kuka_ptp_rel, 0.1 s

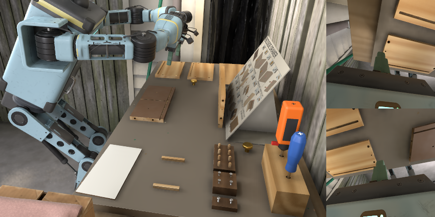R joints 117 -2 -76 67 90 -102 -99, 514 69 119, -15 4 -99, -20 -98 -1, 0. L joints 118 46 -85 78 91 -101 -159, 572 341 86, -16 3 -99, -20 -98 0, 0. Torso joints 341. Base. Camera 469 -1253 551, 1 89 -46, 100 -1 0

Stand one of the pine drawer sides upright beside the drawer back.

R: PTP_REL {A1 -1.20, A2 -0.72, A3 -0.68, A4 -0.78, A5 -1.03, A6 1.10, A7 -0.29}
R: GRIP(0.2)
L: PTP_REL {A1 -0.07, A2 0.50, A3 0.10, A4 0.30, A5 0.02, A6 -0.01, A7 0.30}
L: GRIP(0.1)
